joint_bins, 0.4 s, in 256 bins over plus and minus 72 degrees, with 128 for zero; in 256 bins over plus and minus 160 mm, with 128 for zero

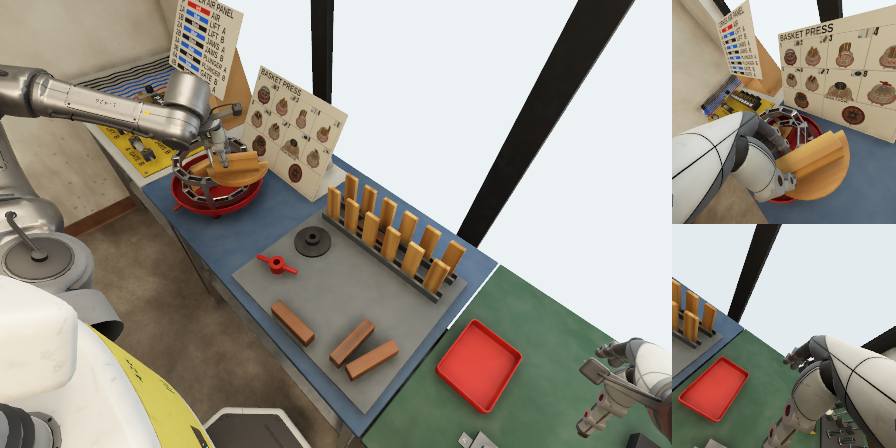R joints 69 95 -53 112 -96 67 -141, 558 -360 305, 0 0 -100, 100 0 0, 104, tips 9 -10 133, 25 112 135, 7 113 135, -11 113 131. L joints 67 107 -74 134 69 -80 114, 487 503 226, -2 -17 -99, -44 -88 16, 23, tips 16 -33 134, 26 -71 135, 7 -72 135, -11 -47 60. Torso joints 747. Base. Camera 211 -175 782, 47 44 -77, 71 -70 3

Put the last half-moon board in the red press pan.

128 128 128 128 128 128 128 255 128 128 128 128 128 128 128 128 128 128 128 128 127 129 128 121 134 118 147 19 128 128 128 128 128 128 128 128 128 128 128 128 128 128 128 128
